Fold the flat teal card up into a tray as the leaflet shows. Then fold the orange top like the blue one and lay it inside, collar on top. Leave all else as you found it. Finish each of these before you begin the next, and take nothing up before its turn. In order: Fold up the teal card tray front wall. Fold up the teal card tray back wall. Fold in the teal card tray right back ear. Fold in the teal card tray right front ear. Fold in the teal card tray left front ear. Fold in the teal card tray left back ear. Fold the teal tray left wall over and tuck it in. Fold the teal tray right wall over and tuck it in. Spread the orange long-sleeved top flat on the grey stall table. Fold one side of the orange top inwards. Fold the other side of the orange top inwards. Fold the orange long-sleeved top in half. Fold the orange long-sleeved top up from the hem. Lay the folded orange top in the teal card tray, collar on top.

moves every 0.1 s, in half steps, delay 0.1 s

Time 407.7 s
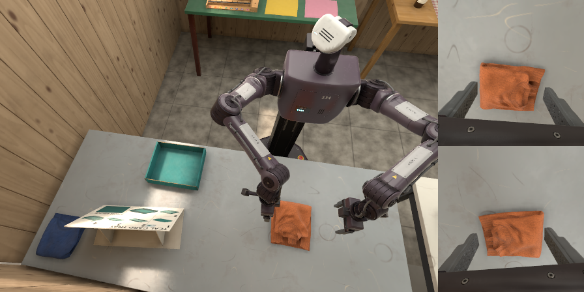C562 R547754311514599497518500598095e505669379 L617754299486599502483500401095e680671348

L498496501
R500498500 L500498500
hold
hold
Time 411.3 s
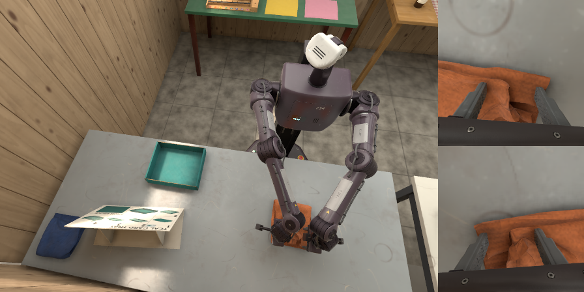C562 R563802293513598512516486598066e549714361 L595803287492599515482514403069e634713344

hold
hold
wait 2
R499502506500500500494 L503500505500500500494
R498502504500500500490 L502502503502500499490
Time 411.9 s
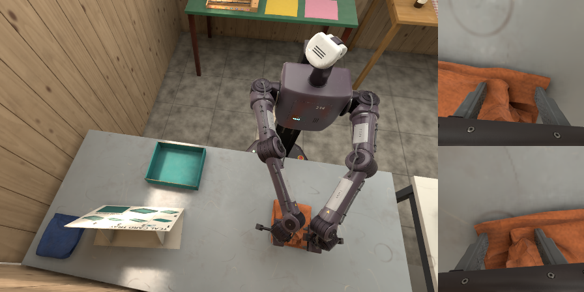C562 R564802293512599512516486598066e549714361 L596802287492599515482513403069e634713344

R498502504 L501502502
R498502504502500499490 L500500500500500500490
R501502504502500499497e501500502 L501502502
R501502504500500500492e490486500 L501502504500500500492
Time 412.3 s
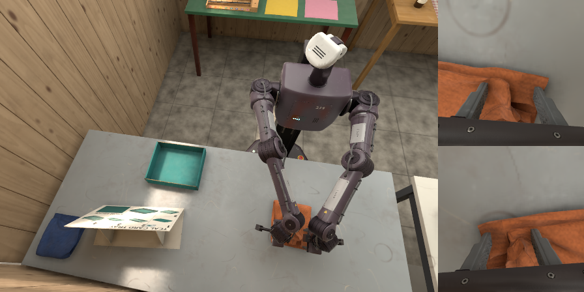C562 R563803292513598512516486598056e550715361 L595802286492599515482514403059e631714345

Re493492500 L502500503
R499500508502500499500 L502500503502500499500
L501500504
L501500504
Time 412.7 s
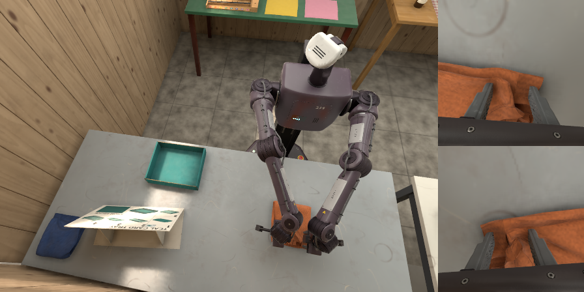C562 R563803292513598512516486598048e548712361 L595803285493598516482514403051e629715345

hold
hold
R498506511496502501497 L503504508497498502497
R499506513491502501504 L503504508492500503492
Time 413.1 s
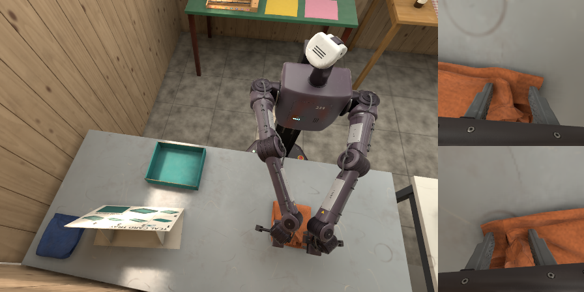C562 R563803292513598512516486598048e548712361 L595803285493599516482514403051e628716346

R502502513 L504502509
R501502512501500502490 L504502512500500500490
R501502512503498500500
R501500512503500500496 L504500512503500500493
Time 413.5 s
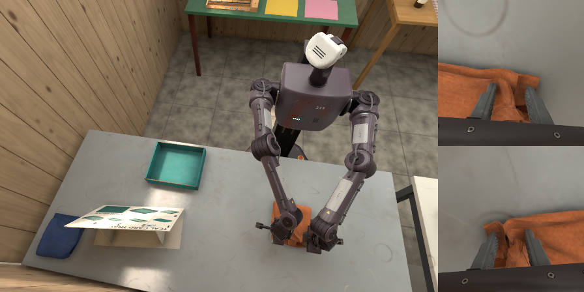C562 R564803293512599509516489598038e543709361 L595803285492599513482511402041e634714344

R501502512504500499500 L505500514504500499500
R501502512504500499494 L504500512503500498496
R501500512504500499500 L502502513504500499500
R499500513504500499496 L504502512504500499495
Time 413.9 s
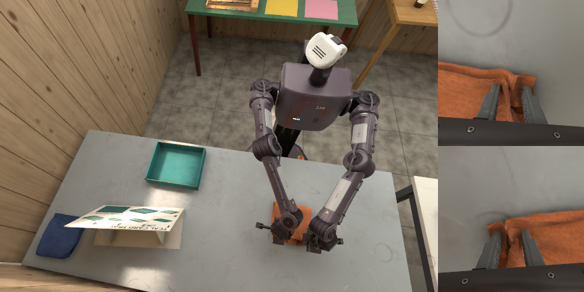C562 R564803294513599511516487598029e544710361 L596803286492599515482514403030e633714344

R501502512504500499500 L504500512504500499500
R501502512504500499495 L504500512504500499496
R501502512 L504502512
R501500512500500500495 L504500512502500499495
